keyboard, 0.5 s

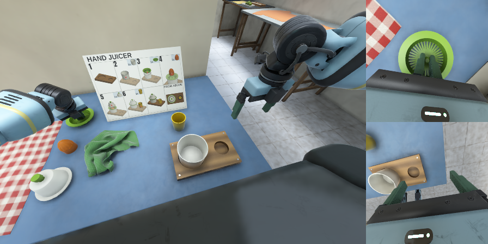R 228 301 280, 0 100 0, 97 0 25, 110. L -528 477 408, -30 91 29, 69 0 72, 13. Base. Head -15 52. Camera 496, 0 79 62, 100 0 0

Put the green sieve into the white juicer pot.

L> d8 r97 s7 x12
